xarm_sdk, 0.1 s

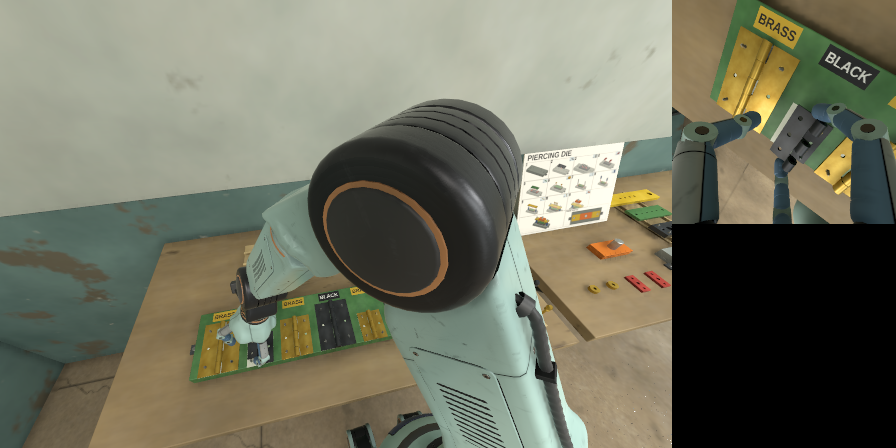R 293 359 923, 1 32 -95, -2 -95 -32, 72, tips 0 -38 146, 42 19 147, -44 21 146. Base. Head -12 46. Camera 51 194 1538, 68 -14 -72, -20 -98 0
arm.set_servo_cartesian([292.7, 359.3, 923.0, -161.1, 0.0, -1.3])
arm.set_gripper_position(432)
arm.move_thumb(0.0, -37.6, 145.6)
arm.move_index(42.4, 18.9, 146.5)
arm.move_middle(-43.6, 20.6, 146.5)
base.move(0.0, 0.0, 0.0)
head.move(-11.5, 45.8)

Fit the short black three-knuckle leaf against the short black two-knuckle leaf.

arm.set_servo_cartesian([285.1, 367.0, 913.0, -160.8, 0.3, -1.3])
arm.set_gripper_position(343)
arm.move_thumb(0.0, -37.5, 145.5)
arm.move_index(28.4, 16.0, 144.6)
arm.move_middle(-29.3, 17.3, 144.7)
base.move(-0.2, 0.1, 0.0)
